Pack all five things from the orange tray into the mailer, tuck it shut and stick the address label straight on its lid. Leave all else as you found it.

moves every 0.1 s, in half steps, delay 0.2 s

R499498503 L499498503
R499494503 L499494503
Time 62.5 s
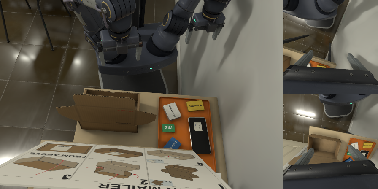C559 R492660375500600500597500524110e449634432 L572677420500600500597500523110e585635495

R498482501e500482500 L498480501e500482500
R498464501e500464500 L498464501e500464500
R499450503e502454499 L499450503e500454500
R499446503e503458496 L499448503e501456497
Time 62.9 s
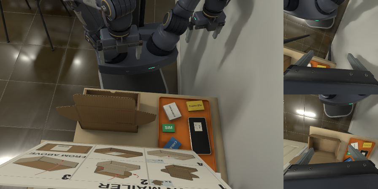C559 R491657375500600500597500524110e449633432 L572675420500600500597500523110e585634495

R500450500e506458499 L501450502e501458497
R500454500e504456500 L500454500e499456498
R499456503e501456502 L499456503e500456500
R497464504e494458501 L499464503e501458502
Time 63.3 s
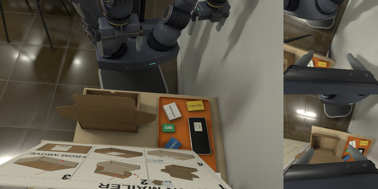C559 R491647375500600500597500524110e450624431 L572664420500600500597500523110e585624495

R499478503e492466502 L499478503e499466503
hold
hold
hold
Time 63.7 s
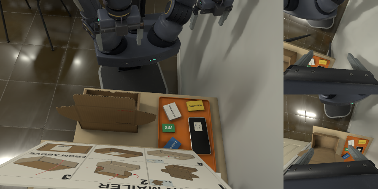C559 R492641375500600500597500524110e449615432 L572658420500600500597500523110e585615495

hold
hold
B501497494
B504489480
B507480463
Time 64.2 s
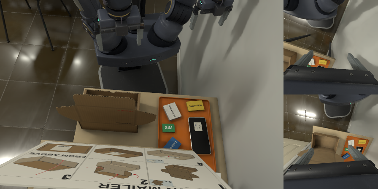C559 R492641375500600500597500524110e449615432 L572658420500600500597500523110e585615495

B510472448
B511467440
B511466439
B510469444
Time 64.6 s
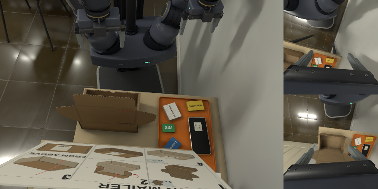C559 R474641373500600500599500514110e437615433 L558658409500600500599500514110e579615483

B509475454
B506485472
hold
hold
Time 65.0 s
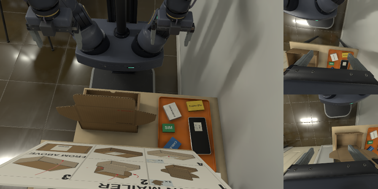C559 R443641372500600500600500497110e417615438 L532658394500600500600500497110e565615464

hold
hold
hold
hold
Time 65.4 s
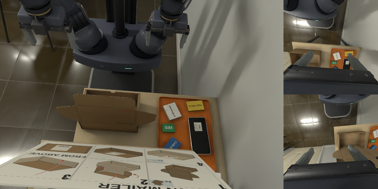C559 R441640373500600500600500496110e415615439 L530658393500600500600500495110e564615462

hold
R487514493498500492460 L518490491494500501500
R473530482495500485460 L536480478488500499500
R458546474494500479460 L552470465482500500500
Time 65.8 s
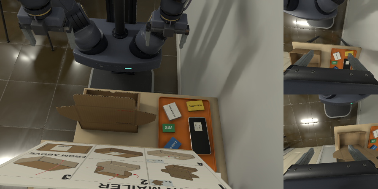C559 R440641372501600500600499496110e415615439 L530658393500600500600500495110e564615462

R454552471492500475460 L564464459480498501500
R460546473493500477460 L570460456478498500500
R469532482495500482460 L568462457478500500500
R484516490497500490466 L556468465480500501500
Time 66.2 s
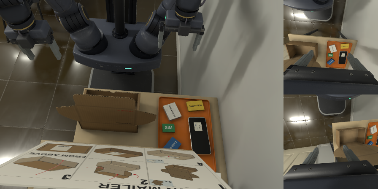C559 R433650367514599496599486496079e409615442 L540652386499599489600500496110e564615464

L539478476487500500500
L521486487493500499500
L507494496
R499498503 L501498502
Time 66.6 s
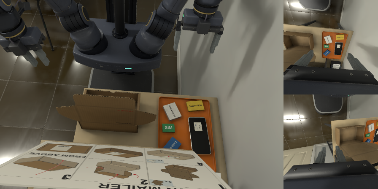C559 R429654364523597494597477496031e407616443 L552646378499597476600500496110e564615465

L499500503
hold
hold
R499498503 L499498503
R500498504 L497498504
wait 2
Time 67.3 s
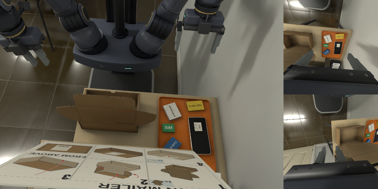C559 R429654364522597494597477496031e407615443 L553645377499597475600500496110e563615465

hold
L507520487502498499460
L513542469504498500460
L520564452507498501460
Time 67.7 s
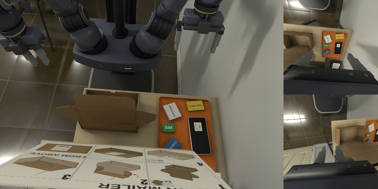C559 R429654365522597494597477496031e407615444 L552646377499597475600500496110e564615465

L522572446509498500460
R499498503 L525580443509498500460
L525578443509498500463
L525578443508498498500
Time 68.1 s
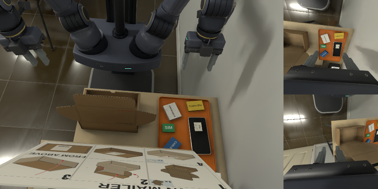C559 R429654364522597494597477496031e407615444 L557660366499598481600500497070e562615456

L524578441506498499500
L526578440507498501500
L526576440509498500500
L524578441509496500500
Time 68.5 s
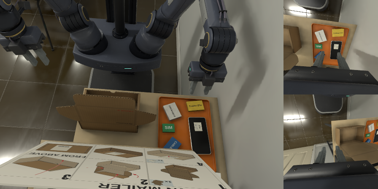C559 R429654364522597494597477496031e407615444 L562677353500599488600500499040e561616441

L522578442508496498500
L525578443508498498500
L525574443507498501500
L520564452507498501500
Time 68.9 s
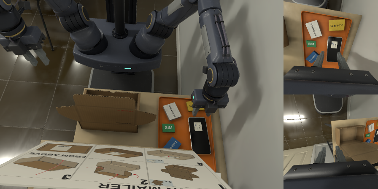C559 R429654364522597494597477496031e407615444 L567694340500600495600500501040e560622422

L514546466
L507522483
hold
hold
